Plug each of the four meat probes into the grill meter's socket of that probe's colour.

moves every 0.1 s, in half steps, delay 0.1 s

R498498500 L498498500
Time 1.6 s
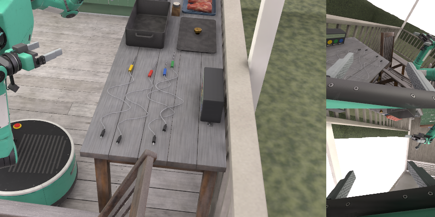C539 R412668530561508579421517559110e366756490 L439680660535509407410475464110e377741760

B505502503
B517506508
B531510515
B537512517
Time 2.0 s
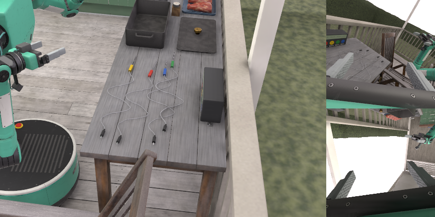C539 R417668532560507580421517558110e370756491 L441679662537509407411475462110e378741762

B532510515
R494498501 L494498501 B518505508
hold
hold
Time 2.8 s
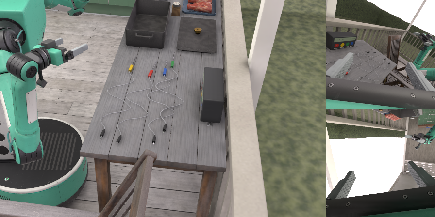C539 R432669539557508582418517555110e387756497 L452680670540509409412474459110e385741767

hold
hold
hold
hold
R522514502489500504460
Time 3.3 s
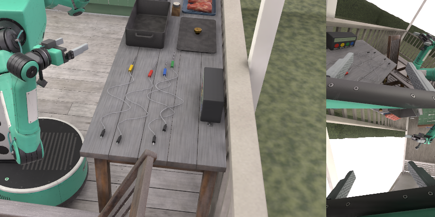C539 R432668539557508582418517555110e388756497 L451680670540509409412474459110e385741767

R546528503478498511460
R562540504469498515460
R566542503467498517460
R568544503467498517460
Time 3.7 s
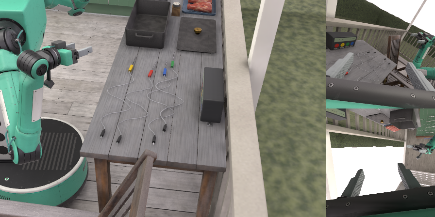C539 R440674540555522580417518552069e387752492 L452680670540509409412474459110e385741767

R570544503465498515480
R570544503465498515500
R569542501465498517500
R569542501467498517500e527428470
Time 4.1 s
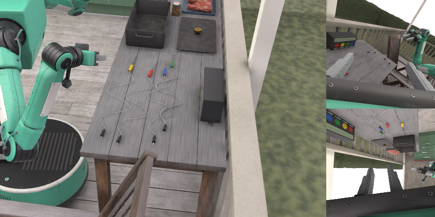C539 R455683541549548573413520545027e388739482 L452680670540509409412474459110e385741767

R569542499465498515500e539432482
R571542499465498515500e553440496
R569540499465500517500e564452508
R567542501465500517500e568458517
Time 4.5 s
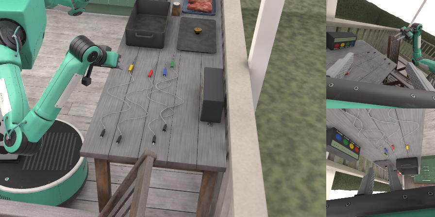C539 R470693540541570559410520539027e395725478 L452680670540509409412474459110e385741767

R567544501465498515500e562454516
R563548500465498515500e553446513
R561550498465498515500e552448516
R559552497465498515500e555452523
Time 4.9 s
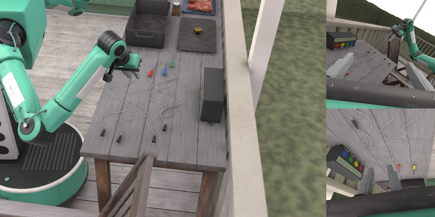C539 R485703540530587539407517533027e408715481 L452680670540509409412474459110e385741767

R555556499465498515500e554456527
R551558498465498515500e548458526
R549560498465498517500e551460533
R545564495465498517500e549462534
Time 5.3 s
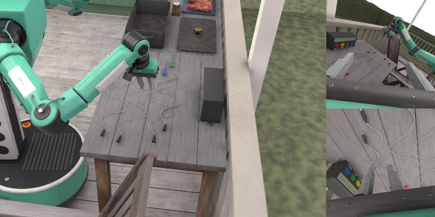C539 R497715539518597516405513528027e418705486 L452680670540509409412474459110e385741767

R543566495465496515500e549468538
R539566494467496515500e550478544
R535568496467498515500e551476549
R529568495467498515500
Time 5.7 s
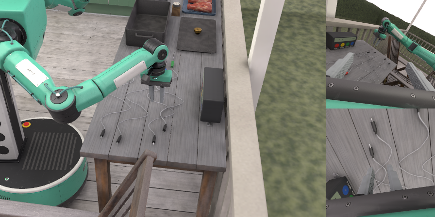C539 R507730538505600492403507523027e428699494 L452680670540509409412474459110e385741767

R525564494468498513500e544494552
R519554495472498512500e537490546
R513540496480498509500e530496539
R506522499489498504500e518500525
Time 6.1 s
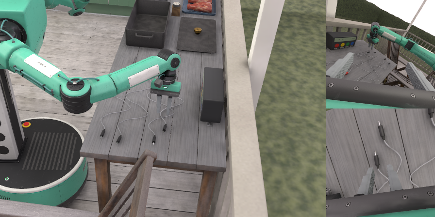C539 R513743537495595470402501521027e437696503 L452680670540509409412474459110e385741768

hold
hold
hold
hold
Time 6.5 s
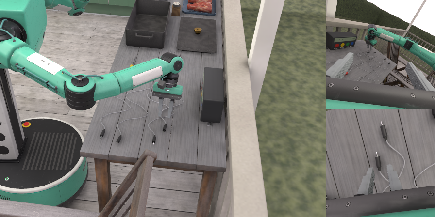C539 R514746536493593465402500520027e439696506 L451680670540509409412474459110e385741767

hold
hold
R496496499
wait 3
R502516490500502500500
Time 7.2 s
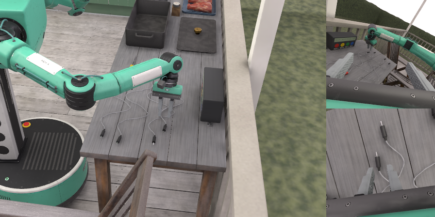C539 R513746537493593465402500520027e439696506 L451680670540509409412474459110e385741767

R505536481
R505544481500502500500
R502540486
R499534494
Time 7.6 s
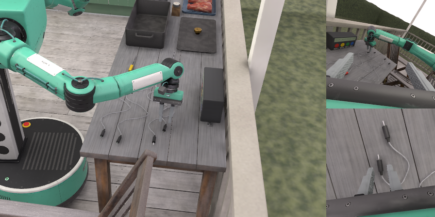C539 R514752534492593465402500521027e439698506 L452680670540509409412474459110e385741767

R498526498
R498514500
hold
hold
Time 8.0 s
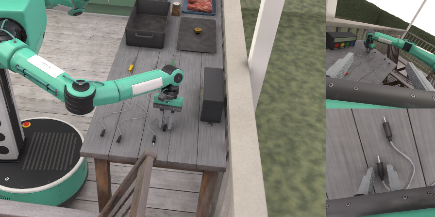C539 R515758533492593465402500521027e438701506 L452680670540509409412474459110e385741767

hold
hold
R498498500500500500473
hold
hold
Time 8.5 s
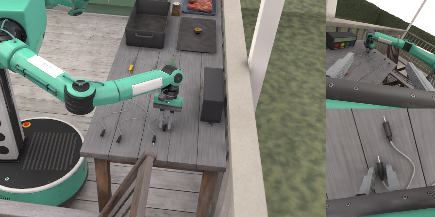C539 R515758533492593465402500521013e438701506 L452680670540509409412474459110e385741767

hold
R500486500
R502466502500498500500
R503454507500490500500
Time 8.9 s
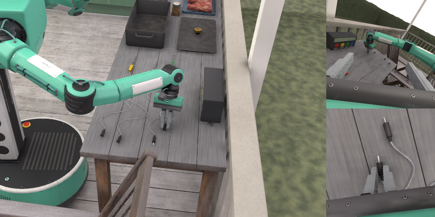C539 R515757533492593465402500521011e438700506 L452680670540509409412474459110e385741767

R504454511500476500500
R508460515500466500500
R509462520500462500500
R512468524500460500500
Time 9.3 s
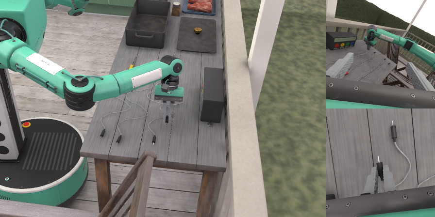C539 R517748536499593464400500503011e439696506 L451680670540509409412474459110e385741767

R516474529502462500500
R517480533502462500500
R516484537500462500500
R516488537500462498500
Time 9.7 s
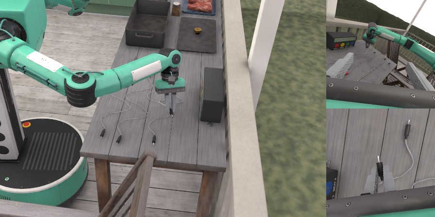C539 R520743542509594466403500474011e440693507 L452680670540509409412474459110e385741767

R516492537500462498500
R518494539500462500500
R518496539500462500500
R518498539502462500500
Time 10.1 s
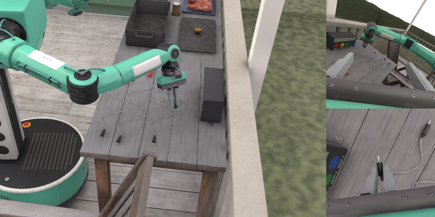C539 R524741550518593469414500449011e441692509 L451680670540509409412474459110e385741767

R516498539502462498500
R518498539500462498500
R518500539500462500500
R520502540500462500500
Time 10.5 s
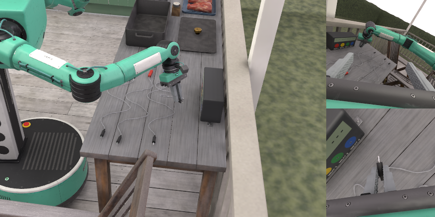C539 R529742559526593476432500427011e443692512 L451680670540509409412474459110e385741767

R522504538502462500500
R523506534502462498500
R526510528500462498500
R529514523500462500500
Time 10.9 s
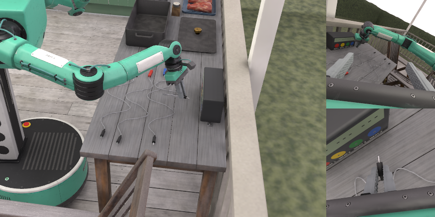C539 R534743567532594484455500411011e445692515 L452680670540509409412474459110e385741767

R531518519500462500500
R530520513500464498500
R527522506500466498500
R520514501502474498500
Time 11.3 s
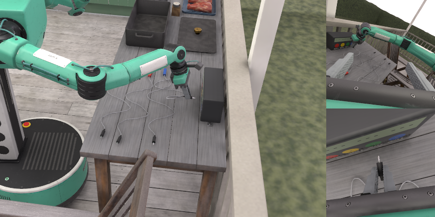C539 R541747570535594493481500402011e447694519 L452680670540509409412474459110e385741767

R508506501
R500500500500498500500
hold
hold
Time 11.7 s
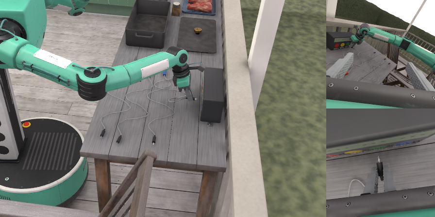C539 R543749571535594497489500401011e447696519 L451680670540509409412474459110e385741767

R505498497
R513500494
R515500494498502500500
R513498496
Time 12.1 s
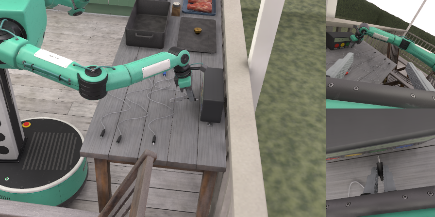C539 R545749570535594496489500401011e447696521 L451680670540509409412474459110e385741767

R512496498
R517498497
R519498497
R519498497
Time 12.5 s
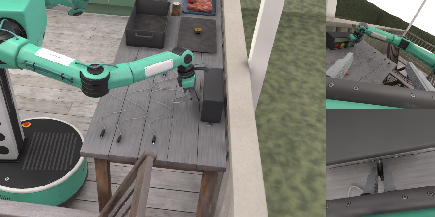C539 R548749569535594495488499401011e449696524 L451680670540509409412474459110e385741767

R521498497
R527498496
hold
hold
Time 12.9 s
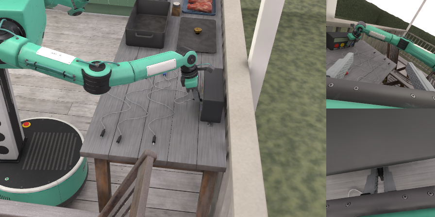C539 R550749569532595495488499401012e450696528 L451680670540509409412475460110e385741767

R507498497
R498498498
R496496499
hold
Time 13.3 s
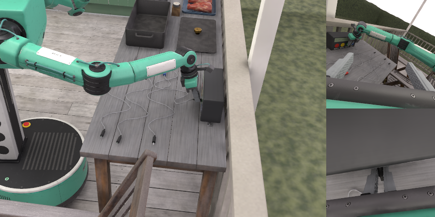C539 R550749569534594495488499401011e450696527 L452680670540509409412474459110e385741767

hold
R498496502500498498515
hold
hold
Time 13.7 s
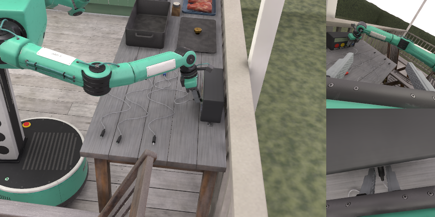C539 R550749570535594495489499401027e450696526 L452680670540509409412474459110e385741767

hold
R496496497
R487478494500504500500
R477458490500508500500
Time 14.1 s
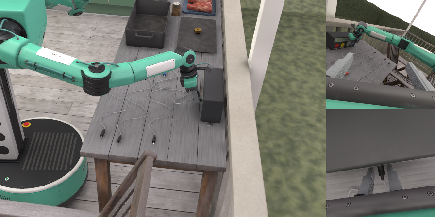C539 R550749569535594495489499401026e450696526 L452680670540509409412474459110e384741767

R466452482502520500500
R459460475502532500500
R457470467500536500500
R457472463500538500500
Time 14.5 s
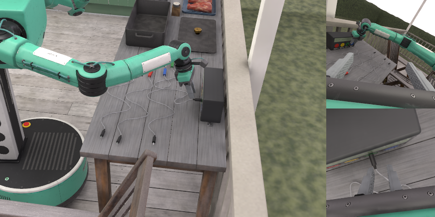C539 R543740565534594490472500404026e447692520 L451680670540509409412474460110e384741767

R458478459500538500500
R459486455500538500500
R460490449500538500500
R462492449500538500500
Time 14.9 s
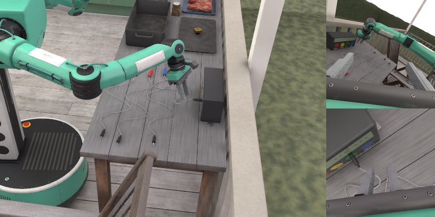C539 R534736556530593481446500416026e443689512 L451680670540509409412474460110e385741767

R462496449500538502500
R462498447500538502500
R464500448500538500500
R464500448500538500500
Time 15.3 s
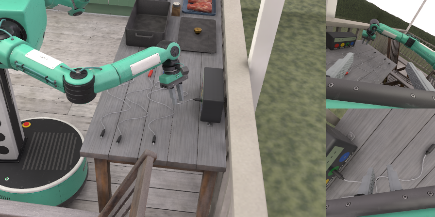C539 R526736545524594474425500434026e439689506 L452680670540509409412474460110e385741767

R464500450500538500500
R462500449500538500500
R462504449500538500500
R461506451500538500500
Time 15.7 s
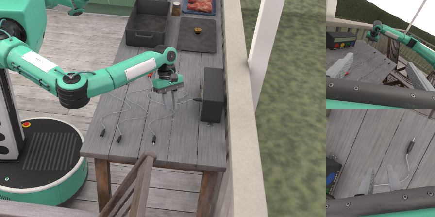C539 R519736535516594468410501457026e435689500 L452680670540509409412474460110e385741767

R461510451500538502500
R463512452500538500500
R463516454500538500500
R463518455500538500500
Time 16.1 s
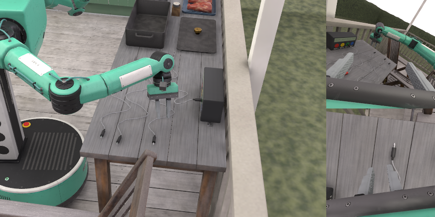C539 R511739524506594465401501484026e430690494 L452680670540509409412474460110e385741767

R466522462500536500500
R471522469500530500500
R481512483500518500500
hold
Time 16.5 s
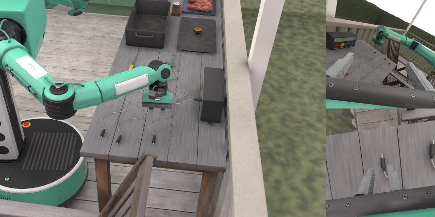C539 R505744517498594465400501508026e426693490 L452680670540509409412474459110e385741767

hold
hold
R498522498500500502500
R497546495
R497556495500502502500
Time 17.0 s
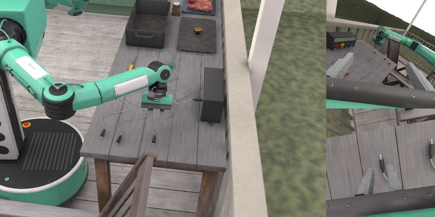C539 R504745517497594465400501509026e425694490 L451680670540509409412474459110e385741767

R499548496
R498540498
R498530500
R496516499
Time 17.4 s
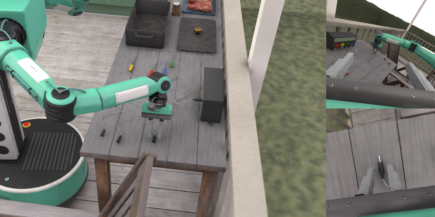C539 R504756516496594465401500510026e425698490 L452680670540509409412474459110e385741767

hold
hold
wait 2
R500498500500500500473
hold
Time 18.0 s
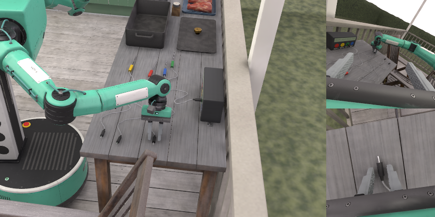C539 R504758516496594465401500510026e425699490 L452680670540509409412474459110e385741767

R498498502
hold
hold
hold
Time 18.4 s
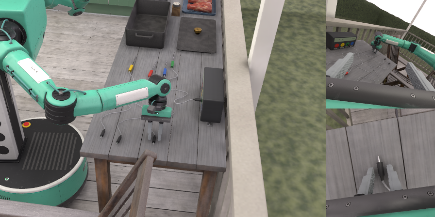C539 R504758516496594465401500510025e425699491 L452680670540509409412474459110e385741767

hold
hold
R498494500
R500476502500498500500
R503456507500494500500
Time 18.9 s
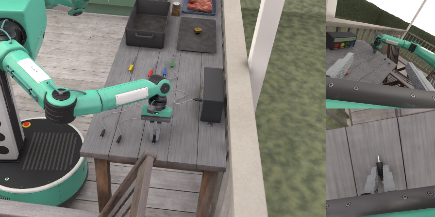C539 R504758516496594465401499510011e425699491 L452680670540509409412474459110e385741767

R508450513498482500500
R515452521498468500500
R520458528500462500500
R523464532502462500500
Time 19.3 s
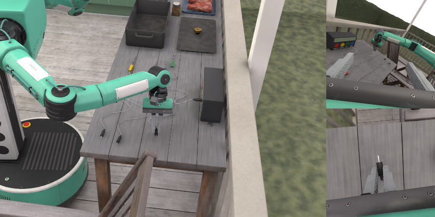C539 R506749518501593464400500497011e426695491 L451680670540509409412474459110e385741767

R526470539500460500500
R528480543500460498500
R529486545500462498500
R529490545500462500500
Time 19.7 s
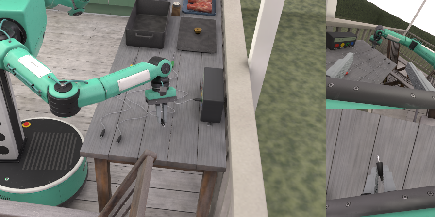C539 R512743526511593466405500469011e429692493 L452680670540509409412474459110e385741767

R529494547500460500500
R529498545500462498500
R529498545500462498500
R529498545502462500500
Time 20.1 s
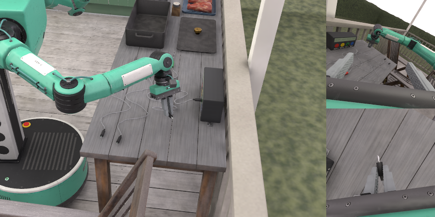C539 R519742536520593470418500443011e433692498 L452680670540509409412474459110e385741767

R529498547502460500500
R529500547500462500500
R531500548500462498500
R531502544500462498500
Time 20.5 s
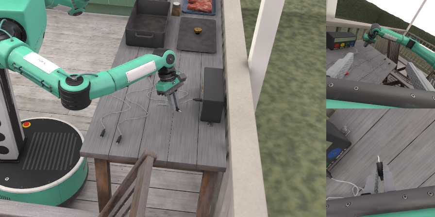C539 R525742546527594477437499422011e436692502 L452680670540509409412474459110e385741767

R534506540500460500500
R537512534500462500500
R540518529502462498500
R541522521502462498500
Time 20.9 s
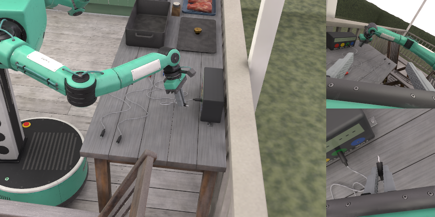C539 R533744554532594486461499408011e440693508 L451680670540509409412474459110e385741767

R537522512500464498500
R530520505500470498500
R516512501500482500500
R504504501500494500500
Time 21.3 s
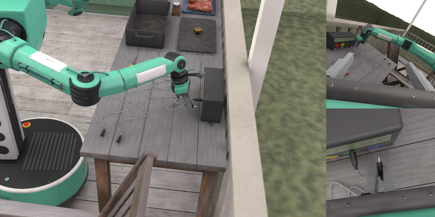C539 R541749557535593495486500401011e442696511 L452680670540509409412474459110e385741767

hold
hold
hold
hold
R503494496
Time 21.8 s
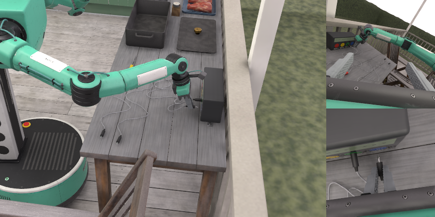C539 R542750558535593496489500401011e443696512 L451680670540509409412474459110e385741767

R507494493
R511494494
R513496496
R512498498
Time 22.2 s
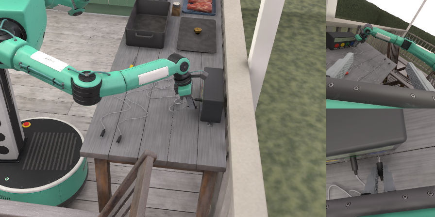C539 R544749556535594496488500401011e443696513 L452680670540509409412474459110e385741767

R514498498
R516498499
R521496497
R525496496
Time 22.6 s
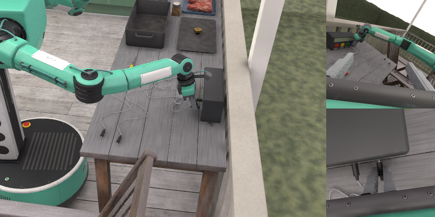C539 R547749556534594496489500401011e445696516 L451680670540509409412474459110e385741767

R527496494
R525496494
R517496497
R507496497
